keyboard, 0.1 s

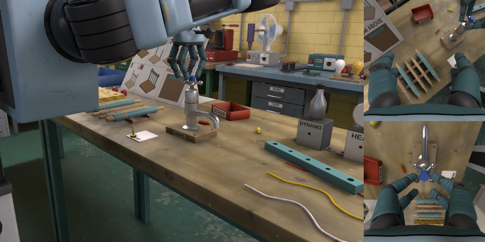R 17 134 881, 0 100 0, -72 0 -69, 26, tips 19 -21 131, 19 21 131, -19 20 131, -19 -21 131. L -163 60 1028, 59 81 5, 9 0 -100, 112, tips 19 66 131, 19 -66 131, -19 -66 131, -19 66 131. Base. Camera 1174, 0 30 95, 100 -1 0

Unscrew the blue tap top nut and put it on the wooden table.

R> d4 w1 e12 x1
